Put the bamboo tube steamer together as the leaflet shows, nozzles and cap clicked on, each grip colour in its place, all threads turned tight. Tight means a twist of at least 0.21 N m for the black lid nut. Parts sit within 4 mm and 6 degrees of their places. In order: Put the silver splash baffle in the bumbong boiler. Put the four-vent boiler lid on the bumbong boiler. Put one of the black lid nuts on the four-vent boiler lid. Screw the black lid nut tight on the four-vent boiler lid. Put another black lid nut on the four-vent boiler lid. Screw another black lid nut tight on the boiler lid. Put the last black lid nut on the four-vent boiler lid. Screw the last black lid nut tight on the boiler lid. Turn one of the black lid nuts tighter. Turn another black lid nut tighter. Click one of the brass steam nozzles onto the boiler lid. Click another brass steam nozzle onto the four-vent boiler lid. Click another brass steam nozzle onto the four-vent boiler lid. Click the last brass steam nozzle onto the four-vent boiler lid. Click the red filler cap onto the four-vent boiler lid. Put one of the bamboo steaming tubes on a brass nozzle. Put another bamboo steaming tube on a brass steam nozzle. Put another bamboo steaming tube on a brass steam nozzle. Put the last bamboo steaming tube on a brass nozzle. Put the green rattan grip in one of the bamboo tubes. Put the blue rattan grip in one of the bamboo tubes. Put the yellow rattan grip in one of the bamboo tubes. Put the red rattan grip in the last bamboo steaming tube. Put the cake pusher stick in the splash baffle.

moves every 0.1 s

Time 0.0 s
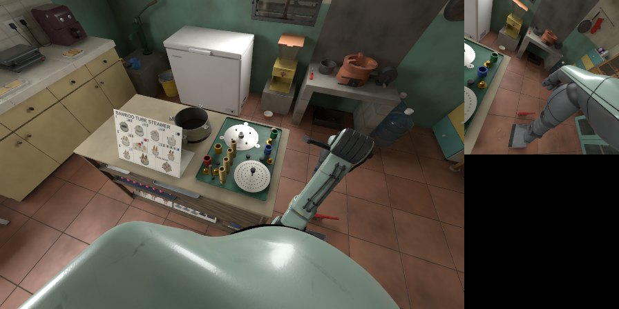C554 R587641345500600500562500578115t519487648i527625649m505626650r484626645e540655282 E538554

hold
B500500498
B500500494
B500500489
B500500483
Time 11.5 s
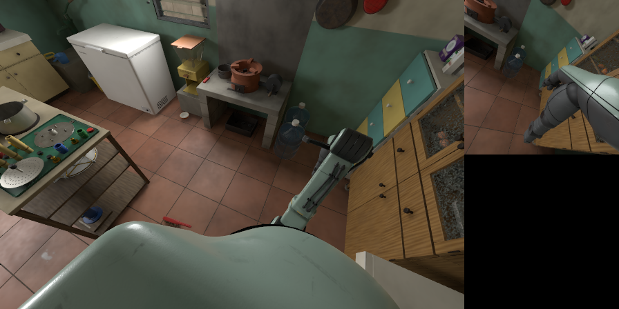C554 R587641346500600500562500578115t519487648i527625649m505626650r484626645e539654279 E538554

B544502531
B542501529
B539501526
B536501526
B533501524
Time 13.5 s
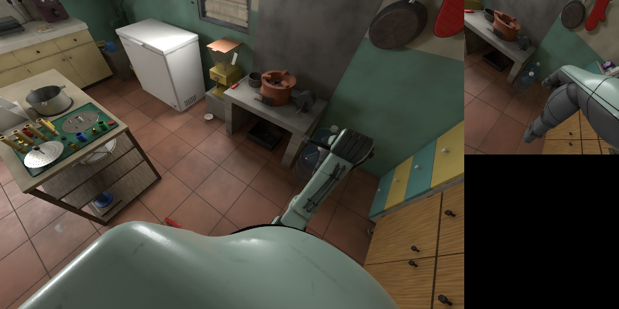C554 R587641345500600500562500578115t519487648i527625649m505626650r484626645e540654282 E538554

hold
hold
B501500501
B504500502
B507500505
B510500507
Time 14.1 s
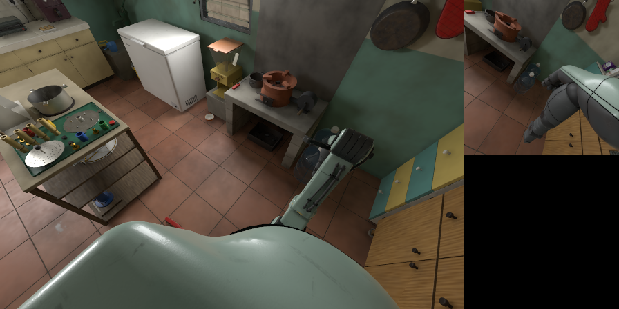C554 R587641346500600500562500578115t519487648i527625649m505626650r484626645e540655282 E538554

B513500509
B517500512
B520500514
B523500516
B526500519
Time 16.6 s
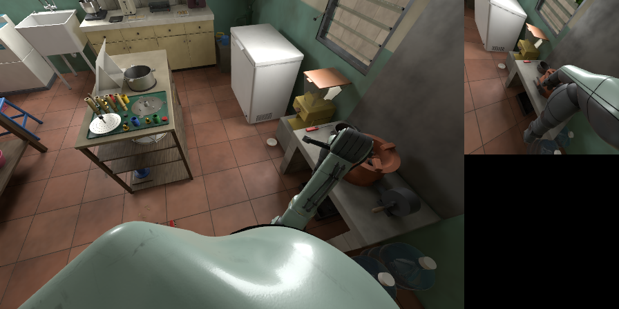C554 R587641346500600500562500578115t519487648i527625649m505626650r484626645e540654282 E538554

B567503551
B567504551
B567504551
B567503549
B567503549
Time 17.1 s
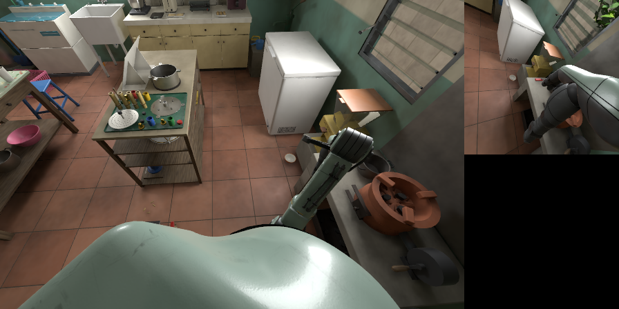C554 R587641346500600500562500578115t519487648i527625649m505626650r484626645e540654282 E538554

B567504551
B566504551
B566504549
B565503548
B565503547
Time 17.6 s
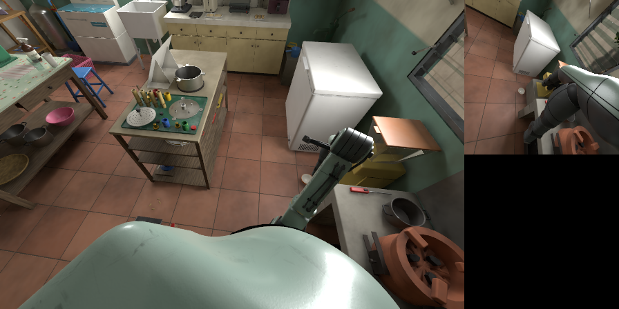C554 R587641346500600500562500578115t519487648i527625649m505626650r484626645e540654282 E538554

B564503547
B562503546
B560503545
B560503544
B558503542
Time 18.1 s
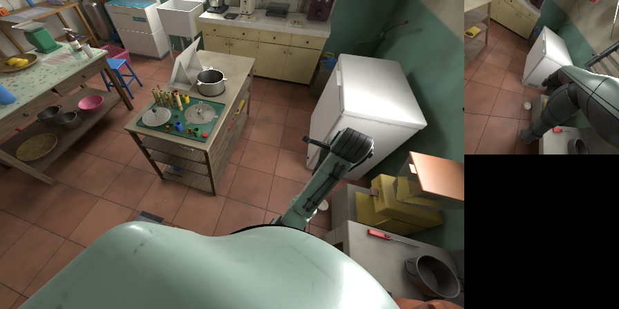C554 R587641346500600500562500578115t519487648i527625649m505626650r484626645e540654282 E538554

B556503540
B554502538
B553502536
B550502536
B548502535
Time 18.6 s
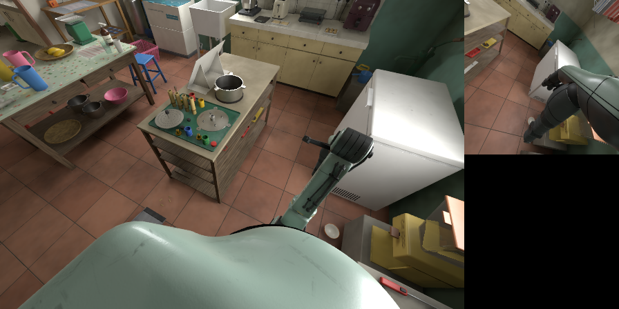C554 R587641346500600500562500578115t519487648i527625649m505626650r484626645e540654282 E538554

B546502532
B543501529
B540501527
B538501527
B536501525
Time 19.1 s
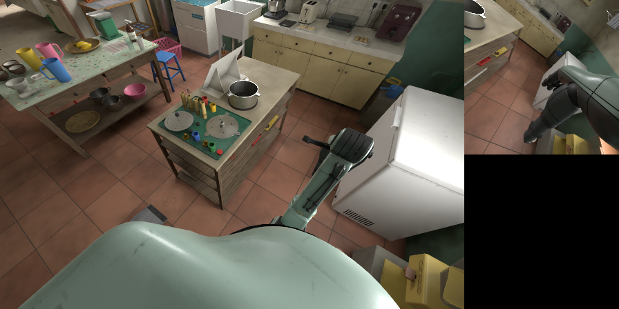C554 R587641346500600500562500578115t519487648i527625649m505626650r484626645e540654282 E538554

B533501522
B530500520
R500500499 B527500518
R500499498 B523500517
B520500515
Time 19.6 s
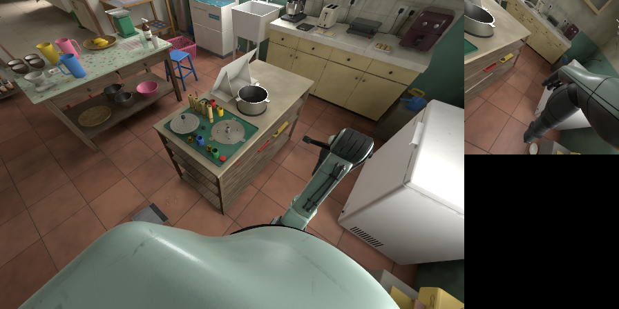C554 R587641345500600500562500578115t519487648i527625649m505626650r484626645e540654282 E538554

B518500513
B515500512
B511500510
R500500499 B508500507
B505500505
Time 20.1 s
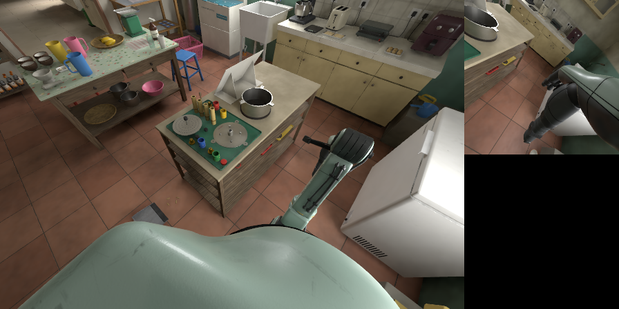C554 R587641345500600500562500578115t519487648i527625649m505626650r484626645e540654282 E538554

hold
B503500502
B509500502
B516500501
B521500499
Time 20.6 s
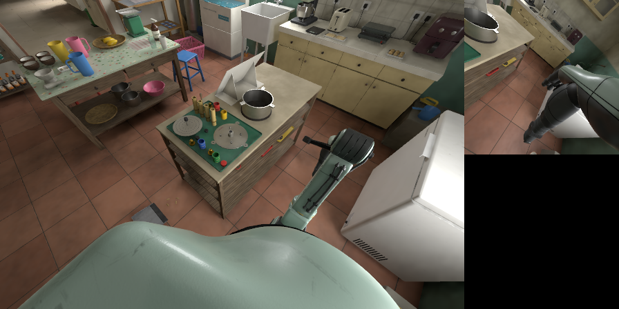C554 R587641346500600500562499578115t519487648i527625649m505626650r484626645e541655282 E538554

B527500498
B533500497
B538500497
B543500498
B548500499
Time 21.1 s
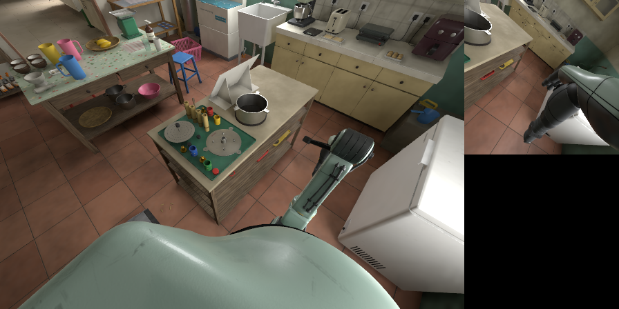C554 R587641345500600500562500578115t519487648i527625649m505626650r484626645e540655282 E538554

B552500499
B555500499
B558500499
B560500499
B561500500
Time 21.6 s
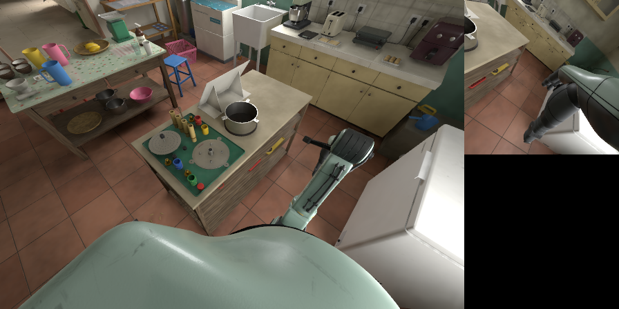C554 R587641345500600500562500578115t519487648i527625649m505626650r484626645e540655282 E538554

B563500500
B564500500
B565500499
B564500500
B562500500
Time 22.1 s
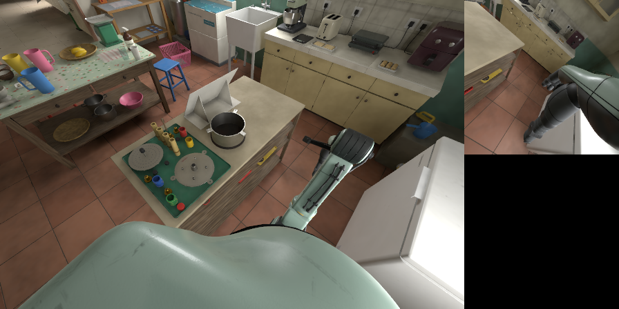C554 R587641345500600500562500578115t519487648i527625649m505626650r484626645e540655282 E538554

B560500500
B558499500
B555499500
B552500501
B548500502
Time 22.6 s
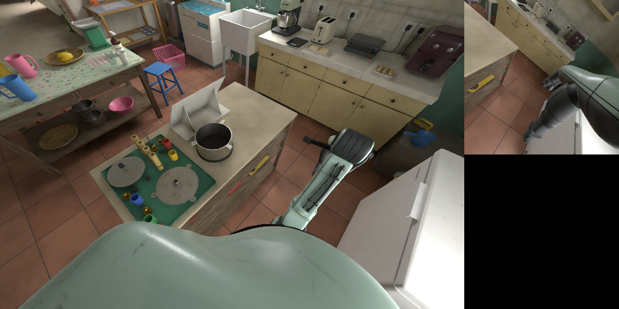C554 R587641345500600500562500578115t519487648i527625649m505626650r484626645e540654282 E538554

B544500500
B539500500
B534500500
B528500500
B522500500
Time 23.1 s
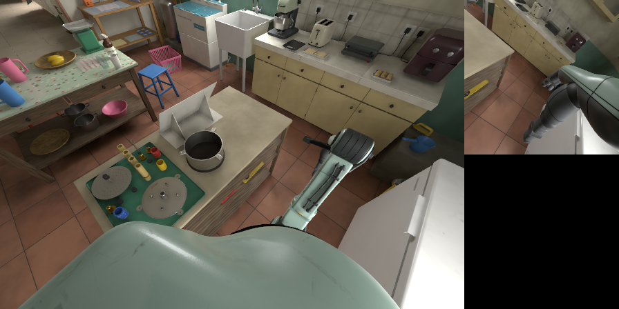C554 R587641345500600500562500578115t519487648i527625649m505626650r484626645e540654281 E538554

B517500500
B511500500
hold
B500500504
B500500509
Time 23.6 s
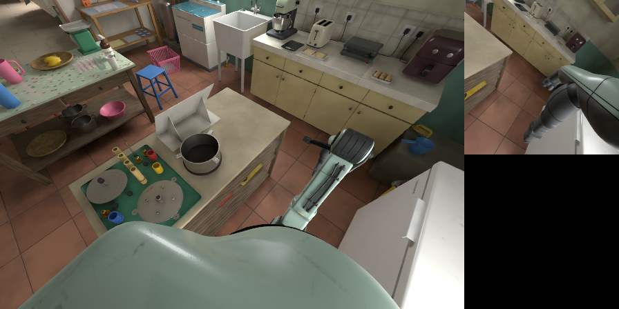C554 R587641345500600500562500578115t519487648i527625649m505626650r484626645e540654282 E538554

B500500514
B500500519
B500500525
R499500501 B500500530
B500500535
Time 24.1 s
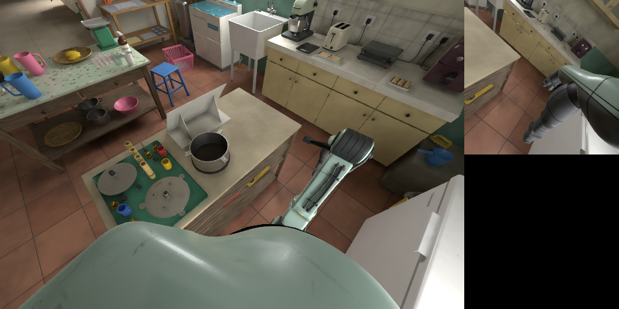C554 R587641346500600500562500578115t519487648i527625649m505626650r484626645e540655282 E538554

B500500539
B500500543
B500500548
B500500552
B499500556
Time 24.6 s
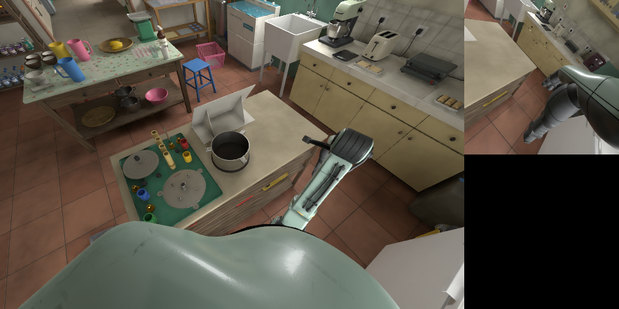C554 R587641346500600500562500578115t519487648i527625649m505626650r484626645e540655282 E538554

B499500559
R499500500 B500500561
B500500563
B500500566
B500500568
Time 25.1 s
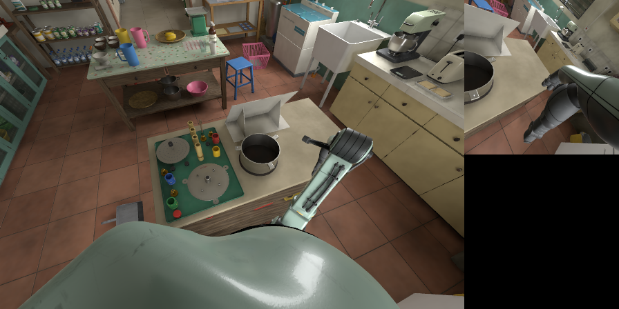C554 R586641346500600500562500578115t519487648i527625649m505626650r484626645e540655282 E538554

R499499500 B500500568
B500500568
B500500568
B500500568
B500500568
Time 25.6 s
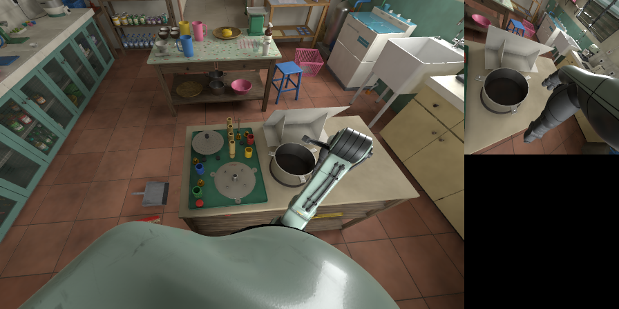C554 R586641346500600500562500578115t519487648i527625649m505626650r484626645e540654282 E538554

B500500567
B500500565
B500500562
B500500560
B500500557
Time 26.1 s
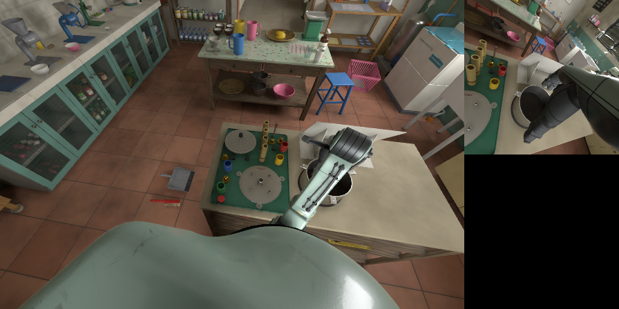C554 R586641346500600500562500578115t519487648i527625649m505626650r484626645e540654282 E538554

B500500553
B500500549
R501500499 B500500545
B500500542
B500500537
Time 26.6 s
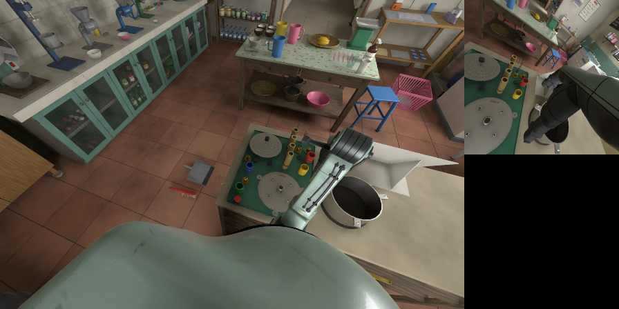C554 R587641346500600500562500578115t519487648i527625649m505626650r484626645e540654282 E538554

B500500532
B500500526
B500500521
B500500515
R501500499 B499500510
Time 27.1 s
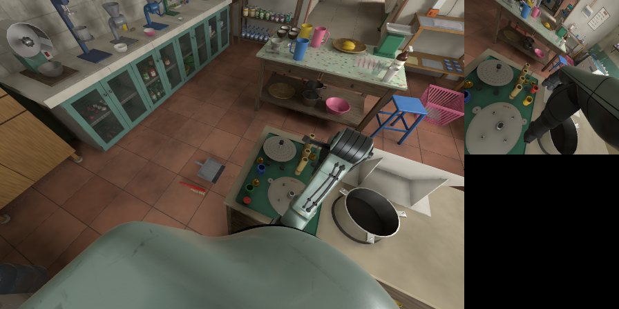C554 R587641346500600500562500578115t519487648i527625649m505626650r484626645e540654282 E538554

hold
hold
hold
hold
E495500
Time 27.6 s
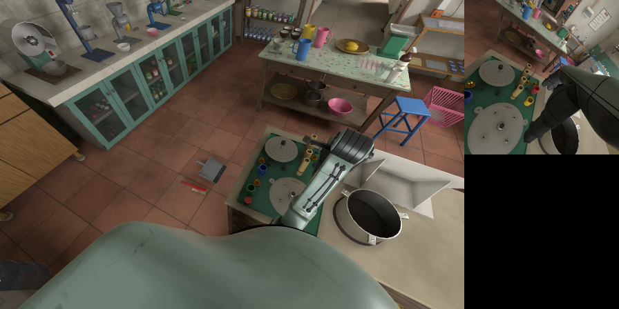C554 R587641345500600500562500578115t519487648i527625649m505626650r484626645e540655282 E538554

E475500
E443500
E409500
E384500
E374500
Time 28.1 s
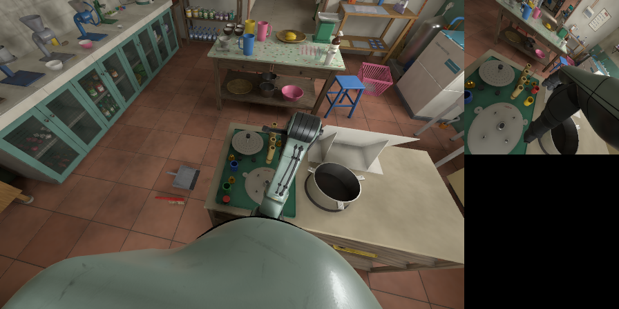C554 R545641368500600500533500594115t519487648i527625649m505626650r484626645e522655292 E519554

E381500
R499500500 E403500
E437500
hold
hold
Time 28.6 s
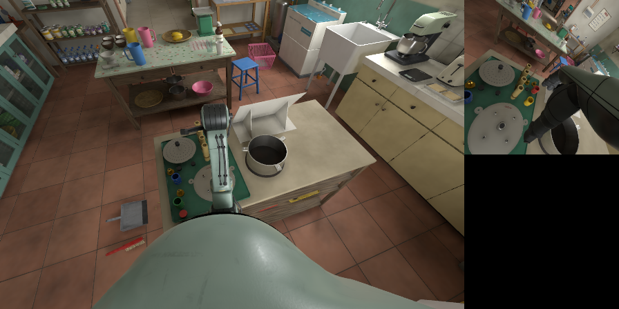C554 R478641374500600500485500599115t519487648i527625649m505626650r484626645e492655296 E491554

hold
hold
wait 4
Ri501500500m501500500r500482501
Ri503500500m502500500r500449490
Rm503500500r502427457
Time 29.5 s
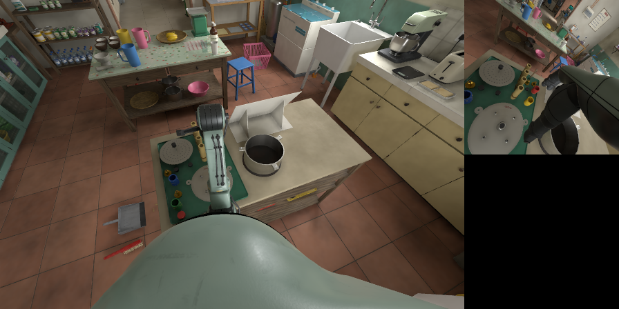C554 R476641373500600500484500599115t519487648i528625649m506626650r484603645e491655296 E491554

Rr503445438
Rr503477448
Rr501497475
hold
Rt500501500i500496501m500499500r500500498
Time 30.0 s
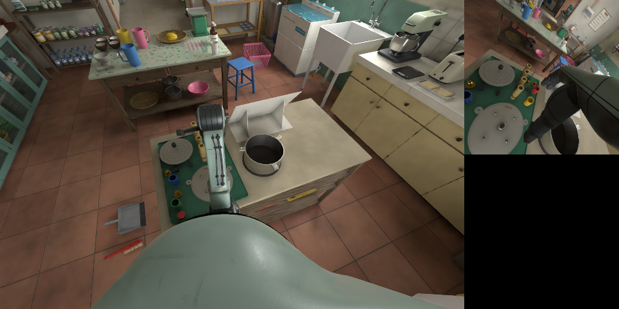C554 R476641373500600500484500599115t519487647i530625649m508626650r487548580e491655296 E491554

R494500504500499500500t500504501i500493501m500496500
R486501510500498500500t500507501i501490501m500492500
R475505517500497500500t500509501i501490500m500490500
R465510523500496500500t500511500i500490499m500489500
R459512527500495500500t500511500i500490500m500489500
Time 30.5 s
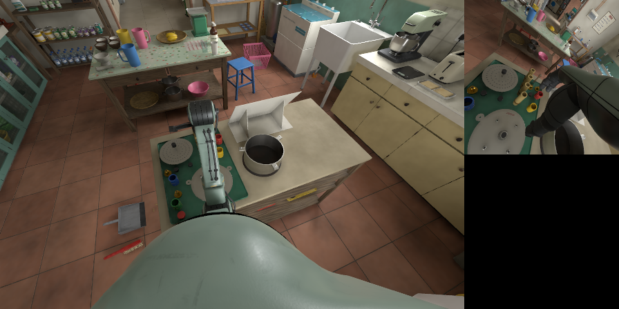C554 R465643380500600500479500598096t520498649i531610650m508614650r487548580e487652299 E491554

R458512528501495500500t500511500i500490500m500489500
R458513528501494500500t500511500i500490500m500489500
R457513528501494501500t500511500i500490500m500489500
R457513529501495501500t500511500i500489500m500489500
R458513529501495501500t500510500i500495500m500489500
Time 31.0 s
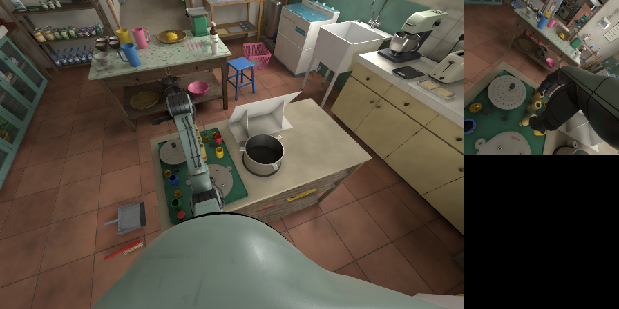C554 R442651396501600499469501595062t520515649i531594650m508597650r487548580e477646306 E491554

R458513529501495501500t500503500i500496500m500495500
R458513528502495501500t500502500i500498500m500497500
R459512527502495501500t500503500m500499500
R462512525501495501500t500504499i500498499m500497499r500500499
R471510520502496501500t499500500i500499500m500499500r499500500
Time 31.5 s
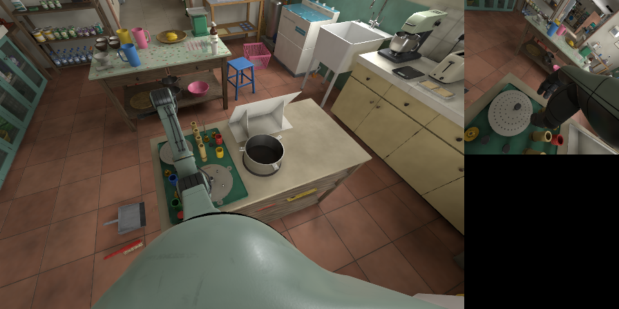C554 R420658411501600498460502592049t520522649i531589650m508590650r487548580e467635315 E491554

R482509512502498501500t500501500i500501500r500500501
R492505506i500501500r500500501
Rt500501500
R500500500
hold
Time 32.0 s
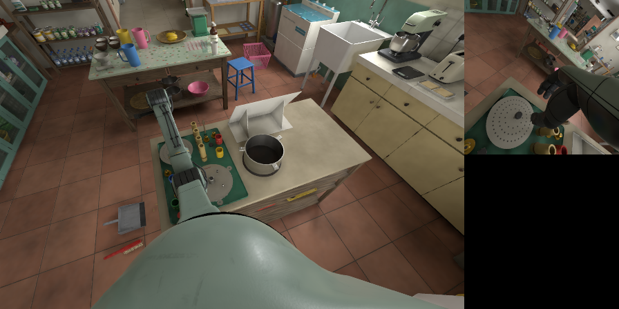C554 R414660415500600500458500591048t520522649i531590650m508590650r487548580e465632316 E491554

R500501500500499500500
R500503500
R501509500e500509500
R501516500e500518500
R500522500e500523499
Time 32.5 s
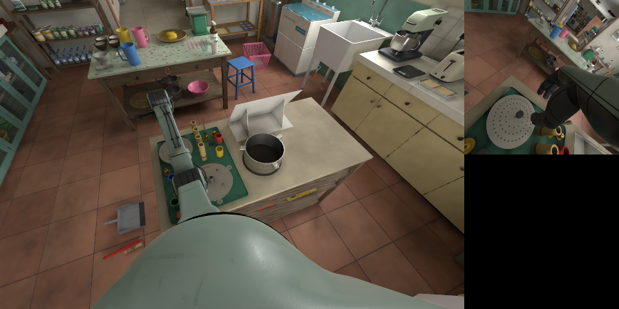C554 R414661415500600500458500591048t519522649i531590650m508590650r487548580e465633316 E491554

R500526500e500523499
R500526500e500522499
R500521500e500521499
R500519500e500521500
R500521500e500522500
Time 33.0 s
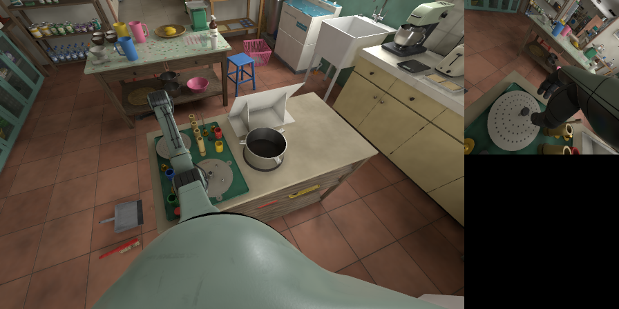C554 R414662415500600500458500591048t519522649i531590650m508590650r487548580e466633316 E491554

R500521500e500522500
R500521500e500522499
R500521500e500521499
R500518500e500520500
R500512500e499517501
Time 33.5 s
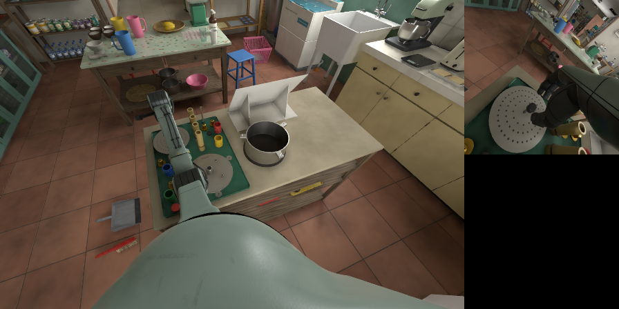C554 R414662415500600500458500591048t519522649i531590650m508590650r487548580e466633316 E491554

hold
hold
hold
hold
hold
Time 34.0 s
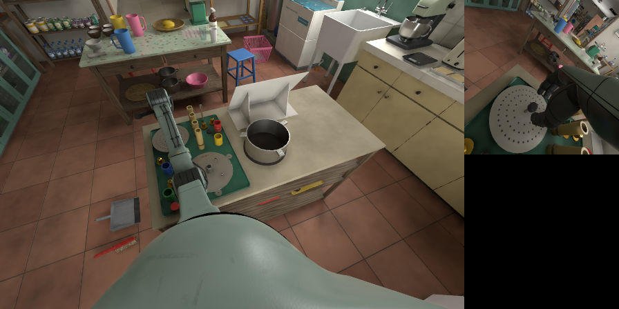C554 R414660415500600500458500591048t519522649i531590650m508590650r487548580e465632317 E491554

hold
R500500499
hold
hold
hold
R500507500t500503500i500498500m500497500
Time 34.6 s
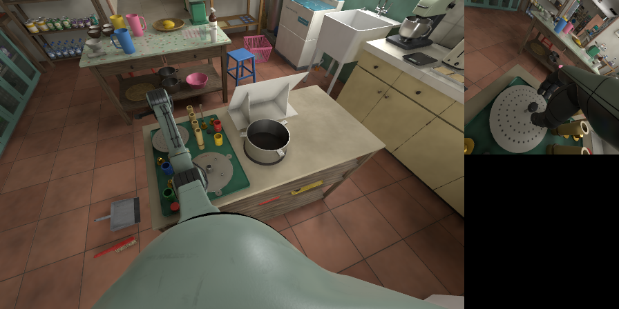C554 R414660415500600500458500591048t519522649i531590650m508590650r487548580e465632316 E491554

R500513499t500505500i500496500m500495500
R500518499m500495500
R500518500t500504500i500496500m500495500
R500515500t500504500i500496500m500495500
R500510500t500504500i500496500m500495500
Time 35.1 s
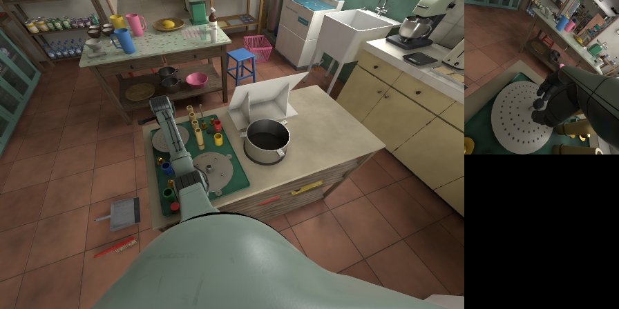C554 R414669415500600499458501591036t520528649i531584650m508582650r487548580e466635314 E491554

R500506500t500504500i500496500m500495500
Rt500504500i500496500m500495500
Rt500504500i500496500m500495500
Rt500504500i500496500m500498500
Rt500504500i500496501m500501500
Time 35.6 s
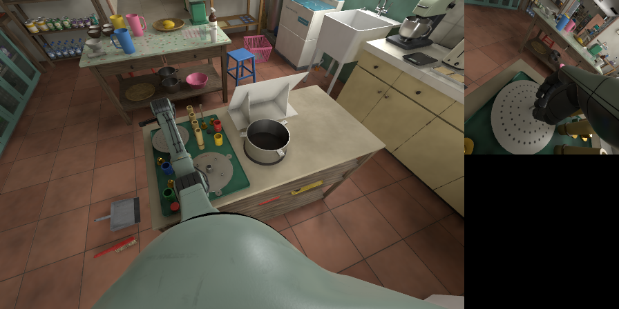C554 R414670415500600500458500591024t520534649i531578650m508576650r487548580e466635314 E491554

Rt500504500i500496501
Rt500504500i500495500m500501500
Rt499500500
Rt500507498i499495498m500495498r500500498
Rt501513496i499493497m500493497r500500496
Rt502514496i499493498
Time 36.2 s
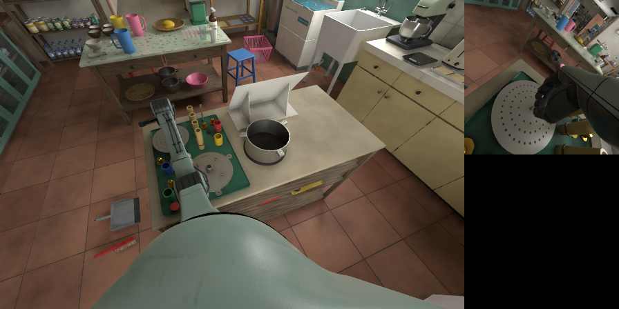C554 R414670415500600500458500591018t519538649i531574650m508575649r487548578e466635314 E491554

Rt502516495i499492498m500493498r500500496
Rt502519494i498490497m499492497r500500497
Rt502520494m499491497r500500497
Rt502521493i498489496m499490496r500501497
R500498500r500501497
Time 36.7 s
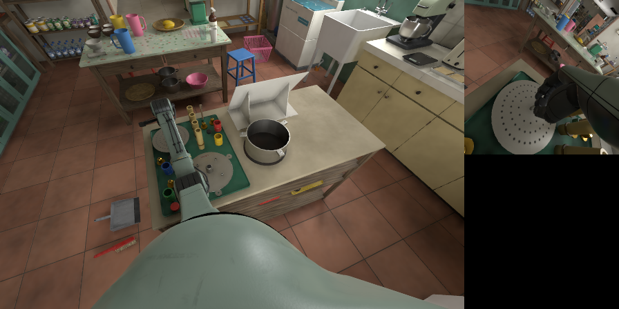C554 R414670415500600500458500591016t519539648i531573650m508575649r487549573e466635314 E491554

R500490500
R500478500m500491497r500501497
R500464500t503523492i498488496m500490496r500501497
R500454499t504526490i497486495m500488495
R500449500t504529489i497485495m500487494r500501498
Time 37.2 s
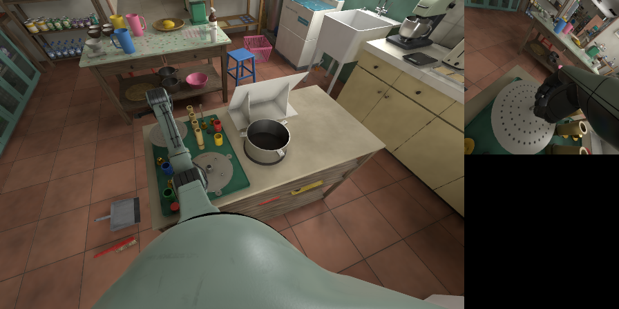C554 R414656414500600500458500591016t519539648i531573650m508575649r486550568e465632317 E491554

R502448500500501500500
R510450499500503500500t504528489r500501499
R521455498500504500500
R535466497499506500500
R546479496499508500500
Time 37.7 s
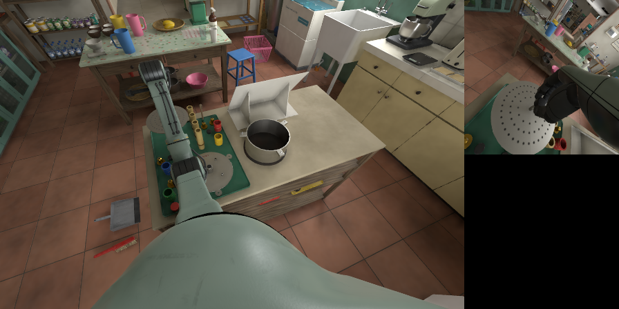C554 R423632414499600501464499593015t520540648i531573650m508575649r486552567e466625323 E491554

R551489495499508499500
R552496495499508499500
R552499495500509500500
R553500495499509500500
R553500495499508499500
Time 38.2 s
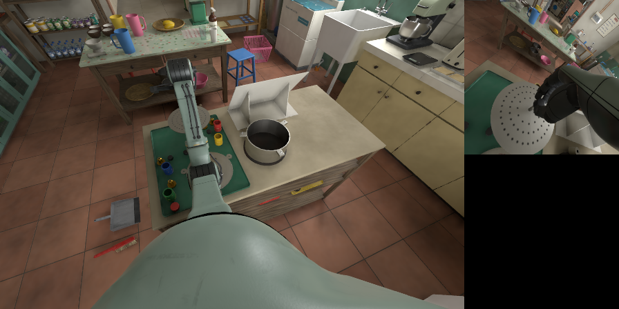C554 R451629411499600500479499598015t520540648i531573650m508575649r486552567e478631322 E491554

R554502495499508499500
R553502494499508499500
R552501495500508499500
R553501495500509499500
R553502495499509500500
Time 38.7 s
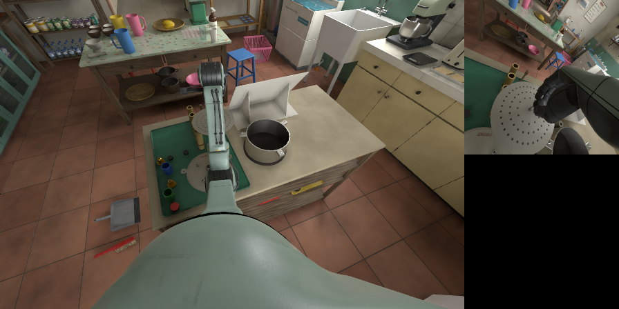C554 R480630408500600501495499600015t520540648i531573650m508575649r486552567e492636320 E491554

R552501495499508500500
R552501494500508499500
R551501494500508499500
R551501495500508499500
R552500495500508500500
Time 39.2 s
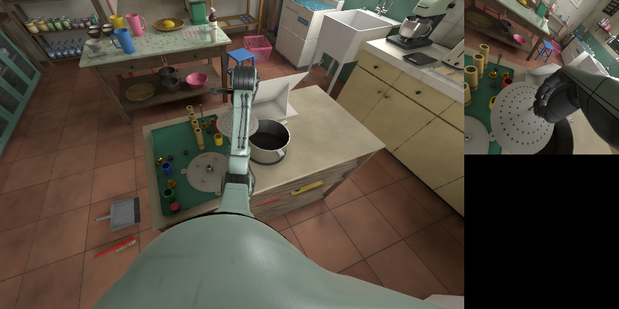C554 R509631405500600500510500599015t520540648i531573650m508575649r486552567e505638318 E491554

R551500494500508500500
R552501494500509499500
R551501495500509499500
R548502495500508500500
R543504495499507500500
